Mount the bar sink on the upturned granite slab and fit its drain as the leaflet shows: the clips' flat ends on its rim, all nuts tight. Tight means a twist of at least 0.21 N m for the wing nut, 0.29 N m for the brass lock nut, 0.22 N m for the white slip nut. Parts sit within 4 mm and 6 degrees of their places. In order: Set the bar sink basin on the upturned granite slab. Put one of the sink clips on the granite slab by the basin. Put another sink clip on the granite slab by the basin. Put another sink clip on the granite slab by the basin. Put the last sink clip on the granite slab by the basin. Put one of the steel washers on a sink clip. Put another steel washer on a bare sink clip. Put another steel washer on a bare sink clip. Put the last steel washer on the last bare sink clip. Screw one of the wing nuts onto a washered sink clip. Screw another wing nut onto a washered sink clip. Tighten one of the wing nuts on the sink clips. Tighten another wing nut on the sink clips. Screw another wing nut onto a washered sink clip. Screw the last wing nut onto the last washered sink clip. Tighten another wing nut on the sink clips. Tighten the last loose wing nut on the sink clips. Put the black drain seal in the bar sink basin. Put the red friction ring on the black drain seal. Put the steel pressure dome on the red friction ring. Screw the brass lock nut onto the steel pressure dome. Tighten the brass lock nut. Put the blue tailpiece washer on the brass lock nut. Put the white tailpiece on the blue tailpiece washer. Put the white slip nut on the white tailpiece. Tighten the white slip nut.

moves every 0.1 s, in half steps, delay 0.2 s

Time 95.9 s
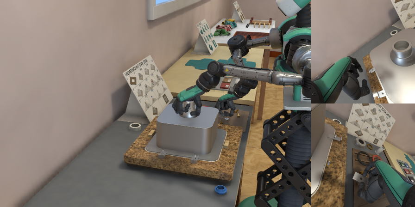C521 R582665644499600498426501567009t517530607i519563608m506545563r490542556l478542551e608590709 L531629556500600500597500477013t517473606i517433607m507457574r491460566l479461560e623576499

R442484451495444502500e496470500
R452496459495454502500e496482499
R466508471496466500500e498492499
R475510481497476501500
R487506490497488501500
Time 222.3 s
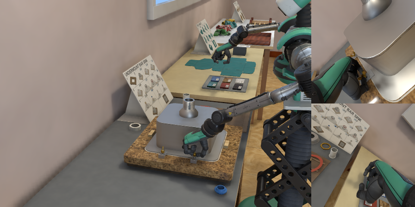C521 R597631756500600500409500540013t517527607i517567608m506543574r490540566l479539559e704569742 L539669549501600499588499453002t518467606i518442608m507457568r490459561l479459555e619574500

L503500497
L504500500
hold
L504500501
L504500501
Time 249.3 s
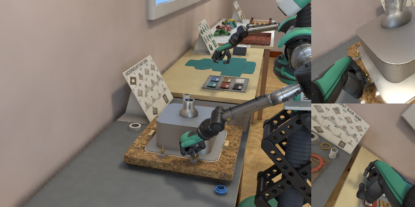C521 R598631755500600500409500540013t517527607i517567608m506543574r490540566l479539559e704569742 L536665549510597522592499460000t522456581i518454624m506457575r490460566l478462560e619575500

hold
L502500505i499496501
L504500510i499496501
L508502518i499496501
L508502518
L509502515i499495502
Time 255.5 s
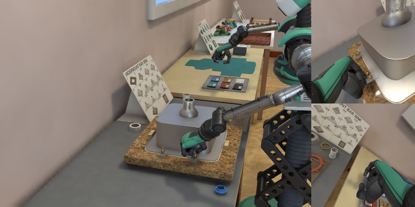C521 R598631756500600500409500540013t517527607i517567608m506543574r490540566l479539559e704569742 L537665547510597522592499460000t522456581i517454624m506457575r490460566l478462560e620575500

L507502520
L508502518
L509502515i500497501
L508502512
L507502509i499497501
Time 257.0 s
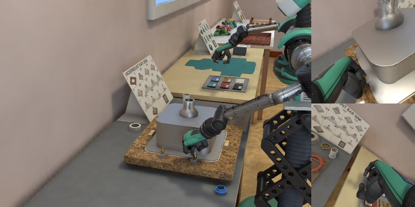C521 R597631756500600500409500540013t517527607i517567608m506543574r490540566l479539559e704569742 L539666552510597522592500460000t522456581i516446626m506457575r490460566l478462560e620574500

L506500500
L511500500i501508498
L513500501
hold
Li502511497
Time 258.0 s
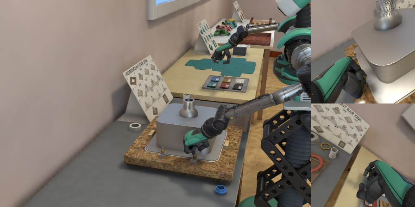C521 R597631756500600500409500540013t517527607i517567608m506543574r490540566l479539559e704569742 L540665552510597522592500460000t522456581i516448626m506457575r490460566l478462560e621574499

L518500499
Li502515495
Li501516494
Li502517493
hold
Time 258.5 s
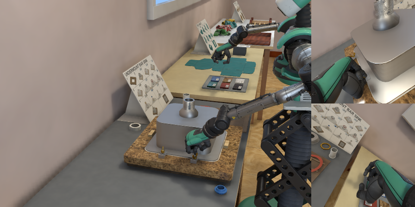C521 R597631756500600500409500540013t517527607i517567608m506543574r490540566l479539559e704569742 L542665553510597522592500460000t522456581i517448626m506457575r490460566l478462560e622574499

L511502494
L518500488
L519500486498500499500e517502496
hold
hold
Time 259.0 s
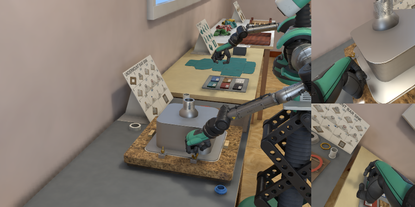C521 R597631756500600500409500540013t517527607i517567608m506543574r490540566l479539559e704569742 L542665553510597522592500460000t522456581i517451625m506457575r490460566l478462560e623574499

L513502490
hold
hold
L507502492
L502502494
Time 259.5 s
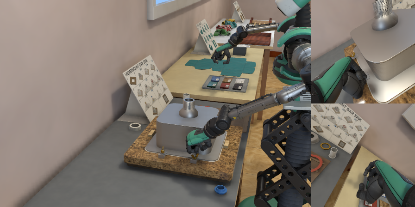C521 R597631756500600500409500540013t517527607i517567608m506543574r490540566l479539559e704569742 L542665553510597522592500460000t522456581i517451625m506457575r490460566l478462560e624574499

L499500497
L496498499i502513495
L499488497i502512494
L501476496i502512494
L501468496i501509495
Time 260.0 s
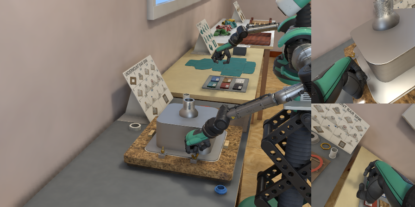C521 R597631756500600500408500540013t517527607i517567608m506543574r490540566l479539559e704569742 L542665553510597522592499460000t521457581i520460622m506457575r490460566l478462560e622574499

L497468497i499495503
L481472477i499493504
L467476459i499493503
L474484464i499494502
hold
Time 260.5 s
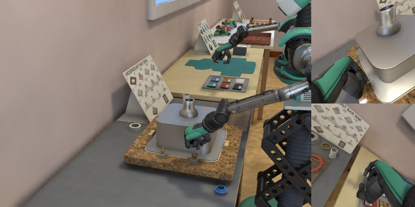C521 R598631756500600500409500540013t517527607i517567608m506543574r490540566l479539559e704569742 L539658549510597522592499460000t521457581i518457623m506457575r490460566l478462560e625574499

L499498497i499495502
Li500498501
Li500498501
L490500504
L472498510i499499500
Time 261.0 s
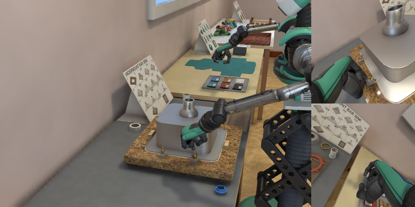C521 R598631756500600500409500540013t517527607i517567608m506543574r490540566l479539559e704569742 L537657547510597522592499460000t522456581i518453624m506457575r490460566l478462560e625574499

L449496520
L428494529
L413492534
L405492537i500498501
L410496535
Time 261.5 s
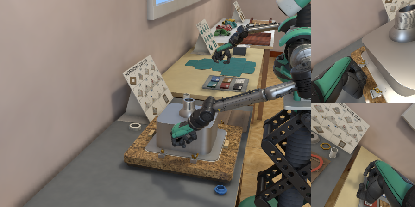C521 R598631756500600500409500540013t517527607i517567608m506543574r490540566l479539559e704569742 L524656552511597522592499460000t522457581i518454624m506457575r490460566l478462560e612576502

L423502530501498503500
L444508521
L462512515
L477510508
L490506503
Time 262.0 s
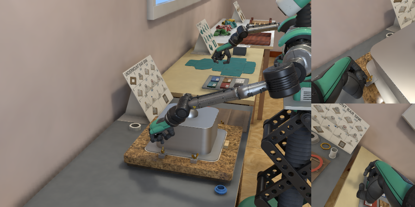C521 R597631756500600500409500540013t517527607i517567608m506543574r490540566l479539559e704569742 L506657559510597523592500460000t522456581i518453624m506457575r490460566l478462560e596579510

hold
hold
L500516500
L500532500498502499500e487502510
L500538500
L499528502500500500500
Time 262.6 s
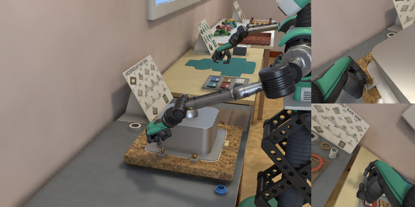C521 R598631756500600500409500540013t517527607i517567608m506543574r490540566l479539559e704569742 L505660559510597523592500460000t522456581i518453624m506457575r490460566l478462560e594580512

L504518506
L506504513
L509498516
L511498515
L515500510
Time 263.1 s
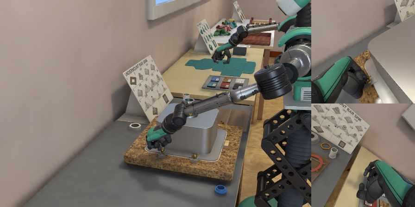C521 R598631756500600500409500540013t517527607i517567608m506543574r490540566l479539559e704569742 L506665561510597522592500460000t522456581i518453624m506457575r490460566l478462560e593581513

L517500505
L516500502
L514500502i500502499
L511500500i500503499
L510500497
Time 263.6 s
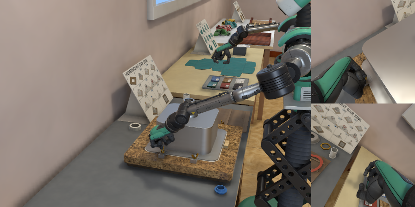C521 R597631756500600500409500540013t517527607i517567608m506543574r490540566l479539559e704569742 L509665563510597522592500460000t522456581i517449625m506457575r490460566l478462560e595580512

L510500496
L511500494i500503499
L509500493i500504499
L507502492i501505498
L507502492
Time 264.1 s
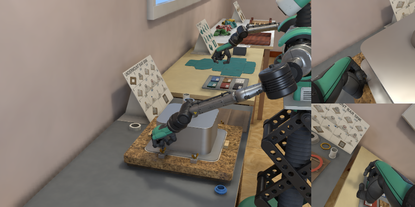C521 R597631756500600500409500540013t517527607i517567608m506543574r490540566l479539559e704569742 L511665562510597522592500460000t522456581i517450625m506457575r490460566l478462560e596580511

L506500491
L506500491i501505498
L504500491i501507498
L504500489
L503500488
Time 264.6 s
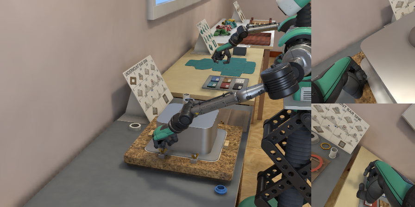C521 R597631756500600500409500540013t517527607i517567608m506543574r490540566l479539559e704569742 L512665561510597522592500460000t522456581i517451625m506457575r490460566l478462560e597580510

L501500487i500504499
L499500487
L497500486
L497500486i500502499
L493500484
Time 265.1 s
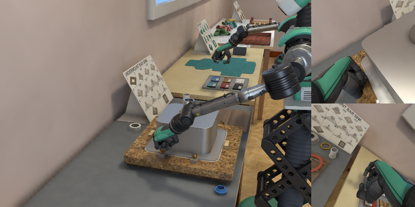C521 R598631756500600500409500540013t517527607i517567608m506543574r490540566l479539559e704569742 L512665559510597522592500460000t521457581i518456623m506457575r490460566l478462560e598580509

L491500484
L488500487
L487500490i499499500
L486500497i499498501
L486498497i499497501
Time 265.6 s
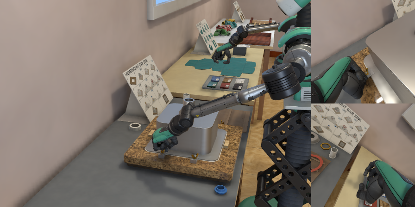C521 R598631756500600500408500540013t517527607i517567608m506543574r490540566l479539559e704569742 L510665556510597522592499460000t521457581i518458622m506457575r490460566l478462560e597580510

L485500500i499496501
L483500504
L484500507i499495502
L487500510i498494502
L490500515
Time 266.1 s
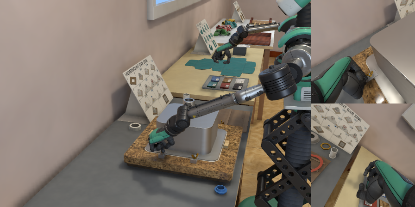C521 R598631756500600500409500540013t517527607i517567608m506543574r490540566l479539559e704569742 L507665556510597522592500460000t521457581i518457623m506457575r490460566l478462560e595581512

L493500519i498493502
L496500520
L503500520i498493502
L506500522i498493502
L511500520i498492502
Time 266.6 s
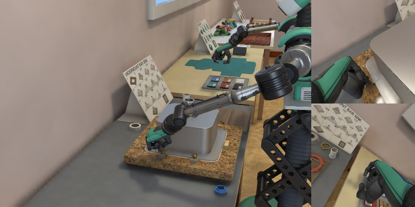C521 R598631756500600500409500540013t517527607i517567608m506543574r490540566l479539559e704569742 L505665559510597522592499460000t521457581i518455624m506457575r490460566l478462560e593581513

L515500517i498493502
L519500512
L519500506
L516500502i500501499
L513500499i500504499
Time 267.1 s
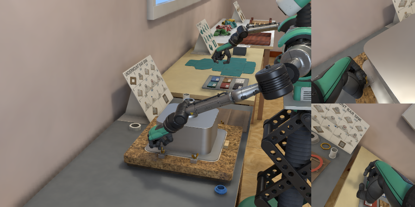C521 R597631756500600500409500540013t517527607i517567608m506543574r490540566l479539559e704569742 L508665563510597522592500460000t522456581i516444627m506457575r490460566l478462560e594580512

L510500497i501506498
L508500497i501507498
L508500497i501509498
L509500495
L507500492i501508498
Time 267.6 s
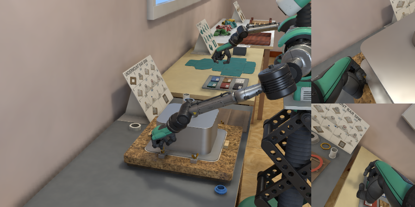C521 R597631756500600500409500540013t517527607i517567608m506543574r490540566l479539559e704569742 L510665563510597522592500460000t522456581i516445626m506457575r490460566l478462560e596580511

L507500492i501508497
L506500491
L506500491i500505498
L504498491
L504498491i500503499
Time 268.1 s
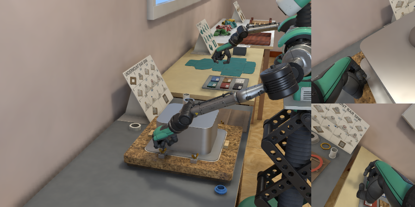C521 R597631756500600500409500540013t517527607i517567608m506543574r490540566l479539559e704569742 L512665562510597522592500460000t522456581i517449625m506457575r490460566l478462560e597580510

L503498488
L501500487i500504499
L500500485i500505499
L499500487i501505498
L498500484i501509497
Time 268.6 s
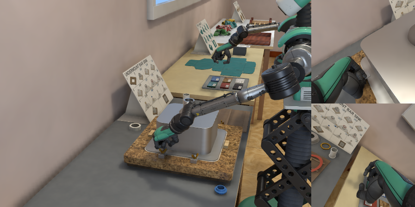C521 R598631756500600500409500540013t517527607i517567608m506543574r490540566l479539559e704569742 L512665560510597522592500460000t522456581i517449625m506457574r490460566l478462560e598580510

L494498483
L491498484i501505498
L488498487
L487500490i500502499
L486500492
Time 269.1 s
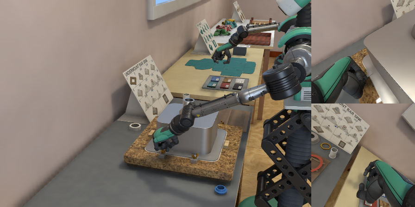C521 R598631756500600500408500540013t517527607i517567608m506543574r490540566l479539559e704569742 L511665557510597522592499460000t521457581i518458622m506457575r490460566l478462560e598580509

L487500495i500499501
L486500497i499495502
L485500500
L484500507i499496501
L485500509i499496502e483496510
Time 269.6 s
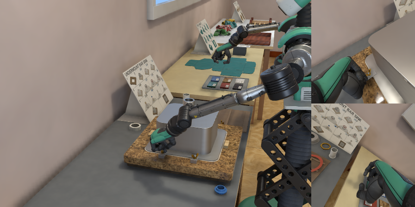C521 R598631756500600500408500540013t517527607i517567608m506543574r490540566l479539559e704569742 L508665555510597522592499460000t521457581i518458622m506457575r490460566l478462560e596581511

L487500512i499495502
L489500517i499495502
L493500519i498492503
L496500520i498491503
L501500520i498491503
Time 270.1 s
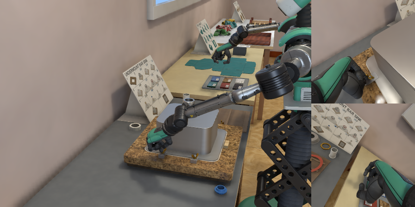C521 R598631756500600500409500540013t517527607i517567608m506543574r490540566l479539559e704569742 L505665558510597522592499460000t521457581i518457623m506457575r490460566l478462560e593580513

L503498519
L504498512
L503500508
Li499499500
hold
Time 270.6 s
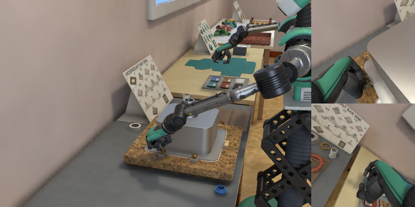C521 R598631756500600500409500540013t517527607i517567608m506543574r490540566l479539559e704569742 L505665561510597522592500460000t522456581i516448626m506457575r490460566l478462560e592580513

Li500501500
Li500502500
Li500502499
Li500503499
L503500503i500503499
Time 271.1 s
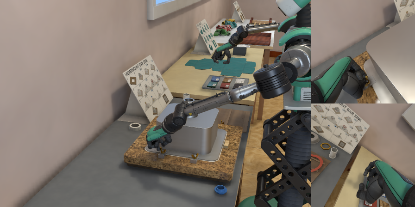C521 R597631756500600500409500540013t517527607i517567608m506543574r490540566l479539559e704569742 L506665561510597522592500460000t522456581i516448626m506457574r490460566l478462560e592580513

L505498504
Li500502499
Li500502499
hold
Li500502499
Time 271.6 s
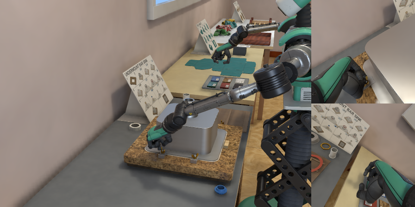C521 R597631756500600500409500540013t517527607i517567608m506543574r490540566l479539559e704569742 L506665562510597522592500460000t522456581i517451625m506457575r490460566l478462560e592580513

hold
L503500499
L507500503
L513498505
L517498505
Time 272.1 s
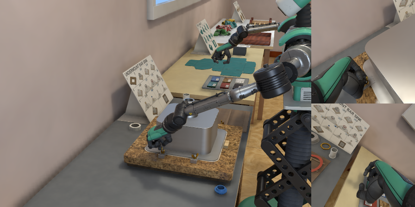C521 R597631756500600500409500540013t517527607i517567608m506543574r490540566l479539559e704569742 L506665562510597522592500460000t522456581i517452624m506457575r490460566l478462560e592580513

L518498503
L515500500
L512500498
L510500496
L510500496
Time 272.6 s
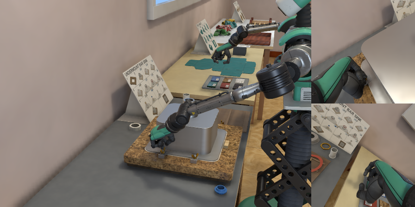C521 R597631756500600500409500540013t517527607i517567608m506543574r490540566l479539559e704569742 L509665563510597522592500460000t522456581i517453624m506457575r490460566l478462560e594580512

L509500495i499500500
L507500492
L507500492i499498500
L507500492
L506500491
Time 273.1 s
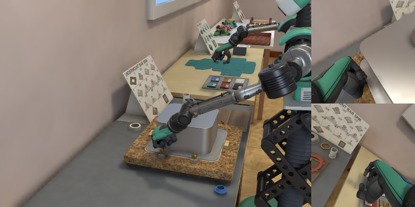C521 R598631756500600500409500540013t517527607i517567608m506543574r490540566l479539559e704569742 L511665562510597522592500460000t522456581i517451625m506457575r490460566l478462560e596579511

L504500489
L504500489
L504500489
L503500488
L501500487
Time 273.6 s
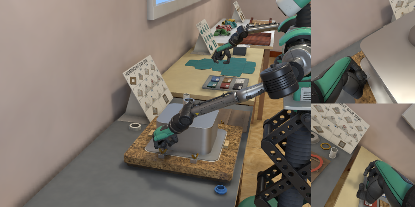C521 R597631756500600500409500540013t517527607i517567608m506543574r490540566l479539559e704569742 L512665561510597522592500460000t522456581i517452624m506457575r490460566l478462560e597579510

L501500487i499498500
L499500487
L498500484
L494500483i499497501
L492500482i499496501
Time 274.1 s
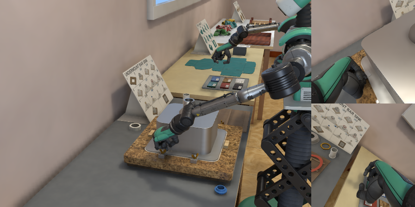C521 R598631756500600500409500540013t517527607i517567608m506543574r490540566l479539559e704569742 L512665559510597522592500460000t522456581i517453624m506457575r490460566l478462560e597579510

L489500485
L486500486
L483500489i499495501
L484500491i499494501
L484500496
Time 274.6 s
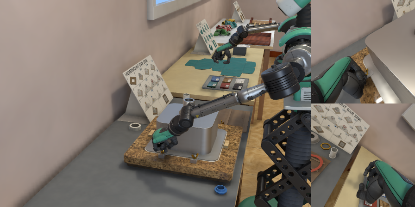C521 R598631756500600500409500540013t517527607i517567608m506543574r490540566l479539559e704569742 L510665557510597522592499460000t521456581i518454624m506457575r490460566l478462560e597580510

L485498500i498493502
L483498504i498492502
L484500507
L487500512i498491502
L490500515i498491502
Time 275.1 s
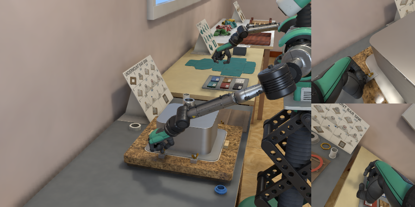C521 R598631756500600500409500540013t517527607i517567608m506543574r490540566l479539559e704569742 L507665556510597522592499460000t521457581i517454624m506457575r490460566l478462560e594580512

L494498519i498490502
L498500521i498490502
L504500523i498490502
L509500521
L515500517
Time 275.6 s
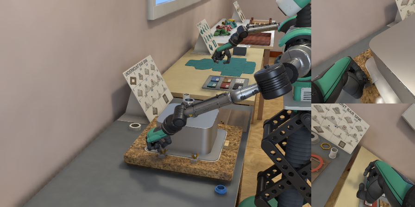C521 R598631756500600500409500540013t517527607i517567608m506543574r490540566l479539559e704569742 L505666560510597522592500460000t522456581i517450625m506457575r490460566l478462560e592581513

L517500511
L519500507i499497500
L516500502
L513500499
L512500498i499499500
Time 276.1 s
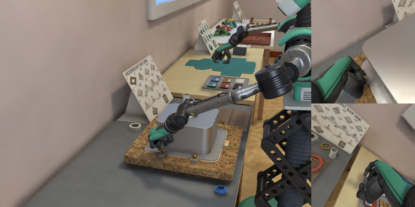C521 R597631756500600500409500540013t517527607i517567608m506543574r490540566l479539559e704569742 L508666563510597522592500460000t522456581i516444627m506457575r490460566l478462560e594580512

L510500497
L509498495i500500499
L507500494i500501499
L507500494i500502499
L507500494i500503499
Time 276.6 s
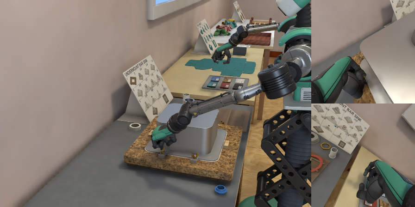C521 R597631756500600500409500540013t517527607i517567608m506543574r490540566l479539559e704569742 L511666563510597522592500460000t522456581i516444627m506457575r490460566l478462560e596580511

L506498491i500504498
L506498491i501504498
L506498491i501504498
L504500491i500503498
L502500490
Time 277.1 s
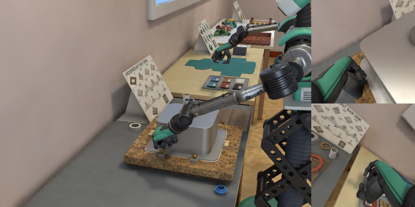C521 R597631756500600500409500540013t517527607i517567608m506543574r490540566l479539559e704569742 L512666562510597522592500460000t522456581i517449625m506457574r490460566l478462560e597580510

L501500487
L501498487
L499498487i499498500
L497498486i499497500
L495500485
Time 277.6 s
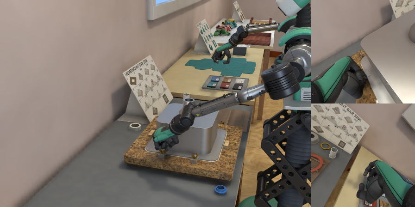C521 R598631756500600500409500540013t517527607i517567608m506543574r490540566l479539559e704569742 L512666560510597522592499460000t522456581i517453624m506457575r490460566l478462560e597579510

L493500484i499496501
L491500485
L486498486i499495501
L485498490i499494501
L483498493i498492502
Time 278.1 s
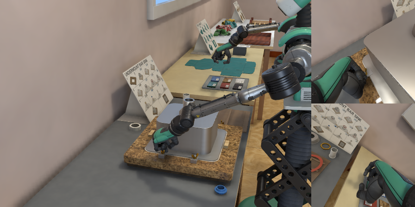C521 R598631756500600500409500540013t517527607i517567608m506543574r490540566l479539559e704569742 L511666557510597522592499460000t521456581i518454624m506457575r490460566l478462560e597580510

L484498496
L484498498i498491502
L484500502i498491502
L484500507i498490502
L485500511i498490502
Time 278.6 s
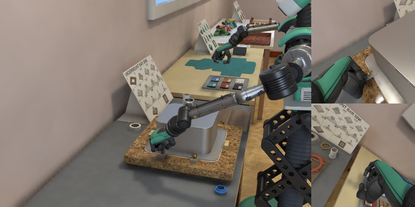C521 R598631756500600500409500540013t517527607i517567608m506543574r490540566l479539559e704569742 L508666556510597522592499460000t521456581i517453624m506457575r490460566l478462560e595580511

L488500514i498490502
L493500519i498491502
L498500521
L503500520e494492504
L506500517
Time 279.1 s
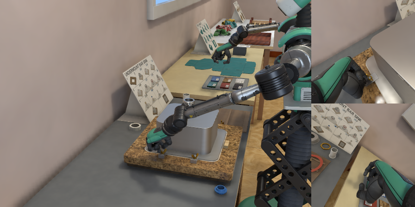C521 R598631756500600500409500540013t517527607i517567608m506543574r490540566l479539559e704569742 L505666559510597522592499460000t522456581i517449626m506457575r490460566l478462560e593581513

L508498512
L508500507
L507500505i499496500
Li499497500
Li499498500
